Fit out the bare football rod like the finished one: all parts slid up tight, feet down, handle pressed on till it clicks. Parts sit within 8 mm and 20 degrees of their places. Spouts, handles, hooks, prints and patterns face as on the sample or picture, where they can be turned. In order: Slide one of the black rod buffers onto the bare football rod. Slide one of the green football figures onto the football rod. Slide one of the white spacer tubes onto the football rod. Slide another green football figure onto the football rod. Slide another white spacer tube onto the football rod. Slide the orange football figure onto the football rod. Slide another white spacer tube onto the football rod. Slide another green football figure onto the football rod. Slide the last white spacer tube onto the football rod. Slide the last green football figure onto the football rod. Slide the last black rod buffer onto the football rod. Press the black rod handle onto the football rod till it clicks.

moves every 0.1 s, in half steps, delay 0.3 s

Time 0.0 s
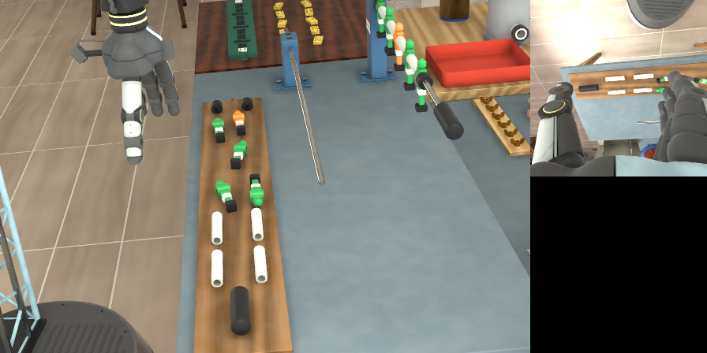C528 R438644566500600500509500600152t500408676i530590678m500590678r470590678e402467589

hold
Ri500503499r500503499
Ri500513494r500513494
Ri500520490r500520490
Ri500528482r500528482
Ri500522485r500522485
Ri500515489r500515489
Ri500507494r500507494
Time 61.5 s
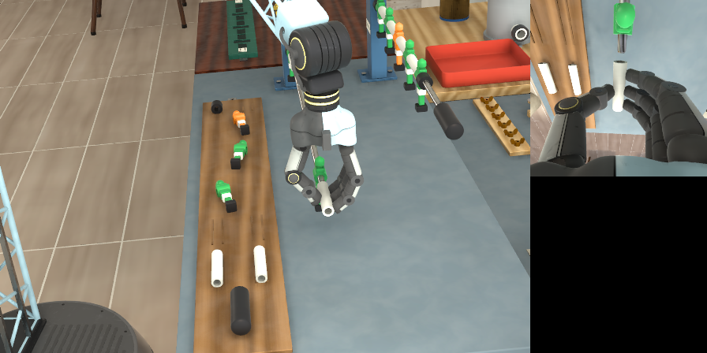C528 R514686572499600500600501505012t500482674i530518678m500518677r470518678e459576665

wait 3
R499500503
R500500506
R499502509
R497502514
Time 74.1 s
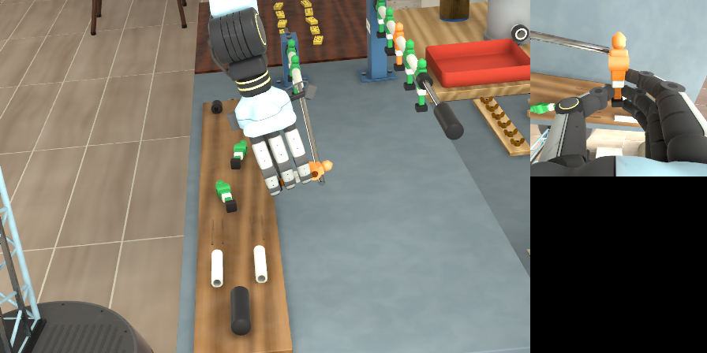C528 R497682580524597494515491402007t500482674i530516677m500512678r470517677e461554681

hold
hold
hold
hold
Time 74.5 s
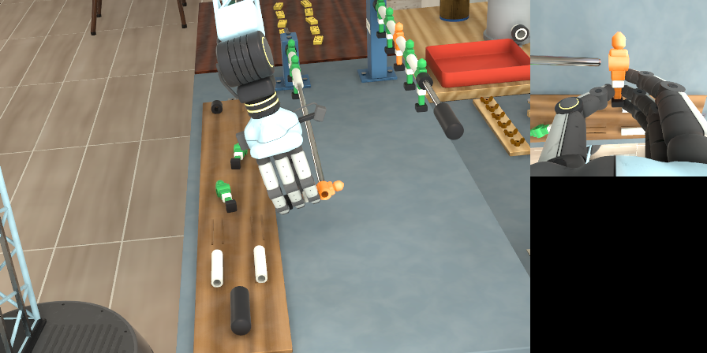C528 R501690580526596494503493400007t500482674i530516677m500512678r470517677e461559678

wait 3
R499502503
R498502505498500501500t500536479m500475488
R498500510
R499498513
R499500518498498501500
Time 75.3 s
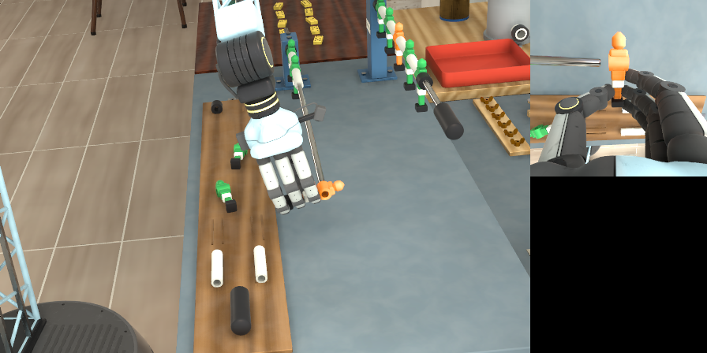C528 R501690580527596494504492400007t500482674i530516677m500512678r470517677e461559678

R497500525
R498500531497496499500
R498500536e493498535
R497500540500496500500i500476489e492500538
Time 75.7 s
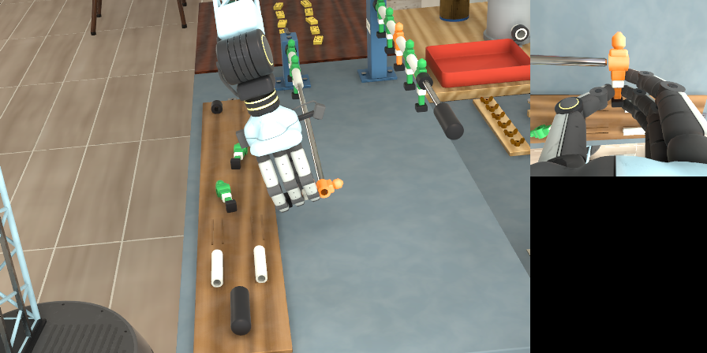C528 R500690583526596493504491400007t500482674i530516677m500512678r470517677e460558681

R497500540
R498502538500496500500
R497502529
R498500520
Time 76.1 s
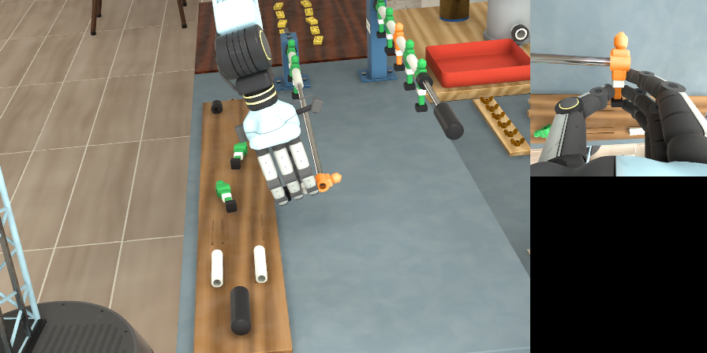C528 R500690589527596492505490401007t500482674i530517677m500512678r470516677e459558687

hold
hold
hold
Rt500519491i500487495m500487494r500488495
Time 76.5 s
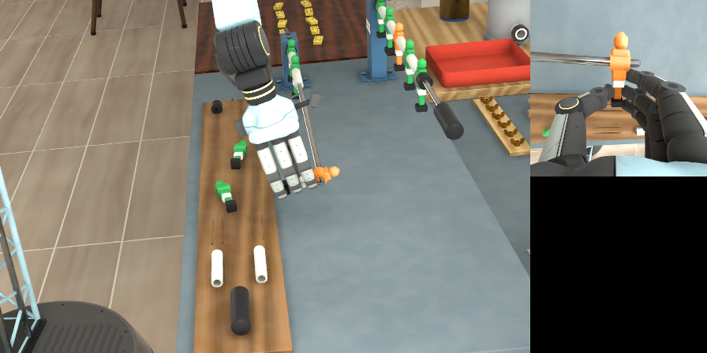C528 R500690595527596492506490401007t500482674i530517677m500512678r470516677e458556692

R499498503t500499500i500499500m500499500r500499500
R493492503i500501500m500501500r500501500
R486484504
R473476509t500500499i500500499m500501500r500501500e496486517
R460474513i500500499r500502500e493482529
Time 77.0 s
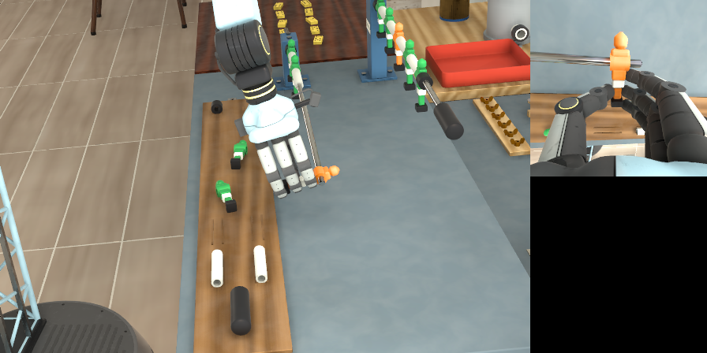C528 R500690595527596492506490401008t500481674i530518678m500513678r470516677e458556692

R447490522t500496500i500502499m500503499r500506500e491494530
R441512531t500490500i500508500m500507497r500510500e489508535
R459544526t500490501m500510497r500509500e491530521
R483566516t500493501m500508498e495546504
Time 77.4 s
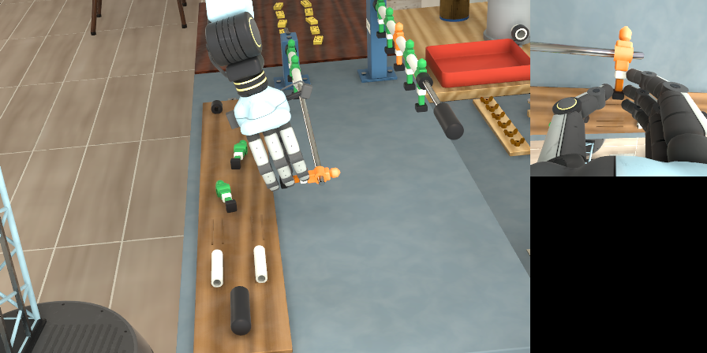C528 R495686597527596492507490401019t500478675i530520678m500520680r470517678e457553695

R511574506m500504500r500503500e499550487
R533572501m500501501e500548480
R546558502e501538478
R549540503e501526482
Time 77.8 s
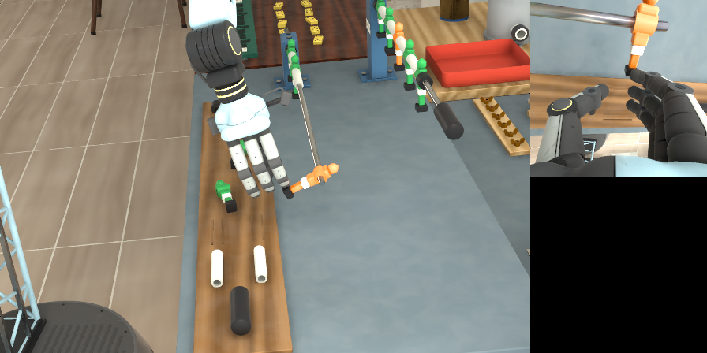C528 R486694602527596492507490401034t500470675i530527678m500528677r470527678e456558700

R538520502e502512488
R522508501e500506496
R511502500
R504500500
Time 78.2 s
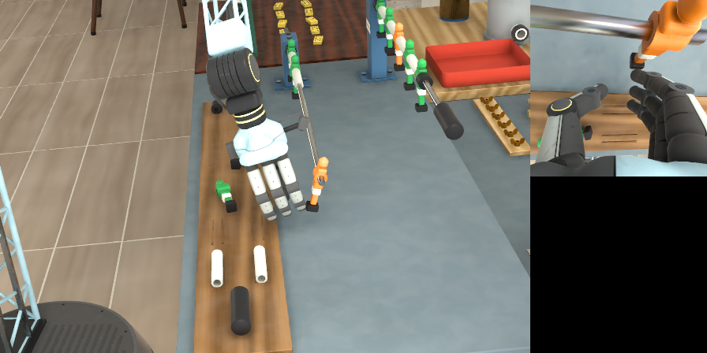C528 R495706602527596492507490401036t500469675i530528678m500529678r470528678e456567695

hold
hold
R495496493499492503500
R490492487495482504500
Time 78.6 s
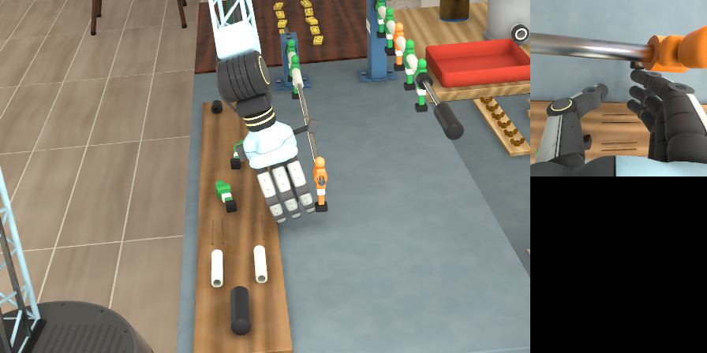C528 R498707602527596492507490401036t500469675i530528678m500529678r470528678e456567694

R482488473492470508500
R476484463492456512500e498524490
R470480450491444515500e499532481
R467480442491436515500e499534477
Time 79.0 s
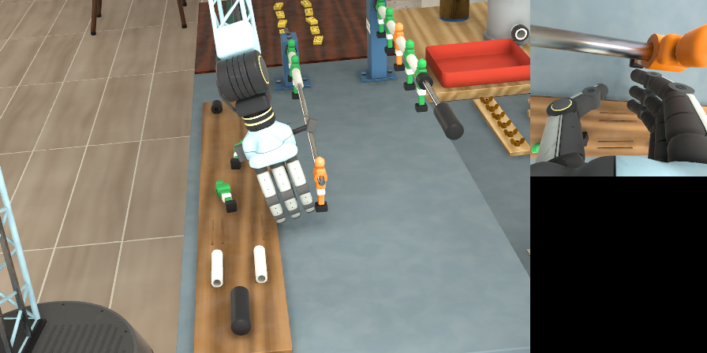C528 R497707601526596492513489402036t500469675i530528678m500529678r470528678e456568694

R467480438491434515500e500534470
R471482436493432514500e500538463
R475488435495432515500e500538454
R476494432495432515500e501538445
